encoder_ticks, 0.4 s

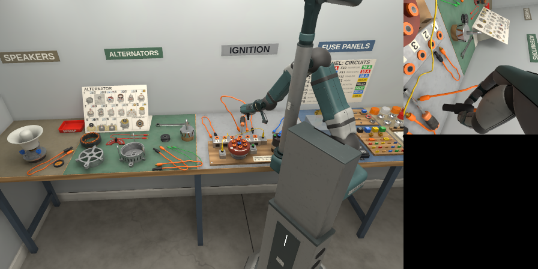R joints -88 30 119 -24 -59, 98 590 1063, 53 46 -71, -66 75 0, 4, tips 15 33 123, 15 60 126, 7 45 63. Torso joints 745. Base. Camera -858 -417 1895, 43 69 -58, 84 -55 -2
1045,2384,3405,1772,1382,4,15,33,123,15,60,126,7,45,63,745,0,0,2048

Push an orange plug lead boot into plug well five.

1045,2384,3405,1771,1383,0,18,48,119,18,46,120,7,45,63,745,-22,0,2050
